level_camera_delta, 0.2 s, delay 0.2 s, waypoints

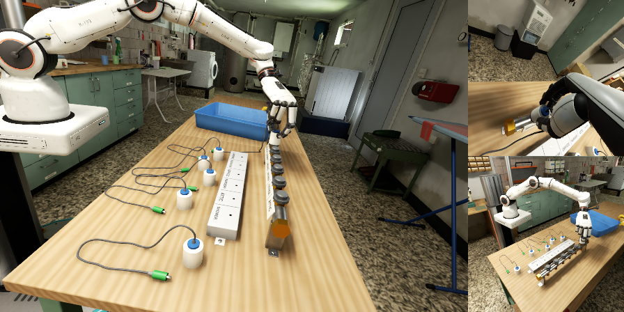R 195 253 826, -2 100 -4, 62 -2 -78, 31, tips 21 41 176, 35 93 178, 8 94 178, -14 61 80, -31 59 72. Base. Camera 421, 5 42 91, 99 -12 0

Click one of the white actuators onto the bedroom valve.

R500500499500500500483t501504498i498500499m501499499r500496505l501497508 B500500500
